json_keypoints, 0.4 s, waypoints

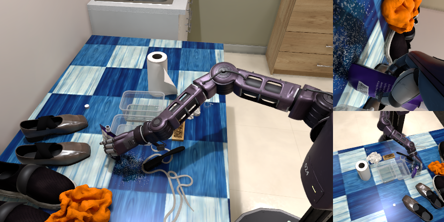R 716 -141 68, 70 -48 -53, 56 83 0, 28, tips 13 17 104, 18 58 105, 3 58 105, -10 55 102, -23 75 92. Camera 477 415 771, 7 -73 -68, -100 -9 0
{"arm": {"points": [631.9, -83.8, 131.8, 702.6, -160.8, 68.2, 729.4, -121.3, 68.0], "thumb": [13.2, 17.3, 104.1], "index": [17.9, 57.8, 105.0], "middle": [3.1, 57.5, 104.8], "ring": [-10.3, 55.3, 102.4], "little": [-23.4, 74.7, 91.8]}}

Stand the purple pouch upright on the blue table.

{"arm": {"points": [631.6, -84.1, 149.6, 706.5, -154.9, 86.0, 724.9, -127.8, 85.9], "thumb": [13.1, 31.0, 101.1], "index": [17.7, 50.6, 103.2], "middle": [3.2, 54.4, 104.0], "ring": [-10.8, 53.1, 101.6], "little": [-23.3, 75.2, 92.0]}}
